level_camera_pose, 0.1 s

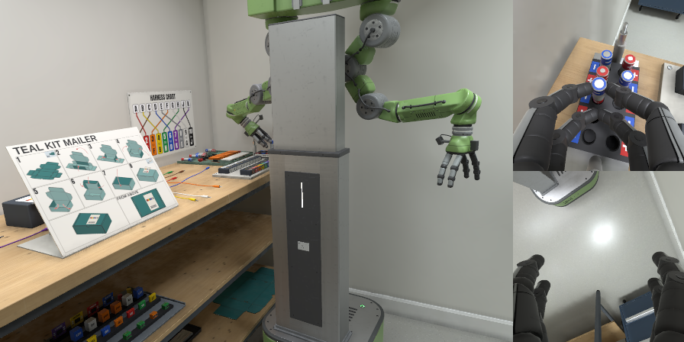R 665 333 1206, 0 100 0, 87 0 50, 126, tips 18 -74 147, 18 74 147, -18 74 147, -18 -74 147. L 47 293 1976, 70 71 -12, -17 1 -98, 12, tips 18 14 146, 18 -14 146, -18 -6 145, -18 4 145. Base. Camera 370, -1 22 98, 100 5 0
R666583552500600500587500550126t500500500i500500500m500500500r500500500 L512573744570571488483501402012t500500500i500500500m500500500r500500500 B500500500

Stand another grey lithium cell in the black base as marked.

L512576744569571488483501402000t500486494i500520491m500519491r500482490
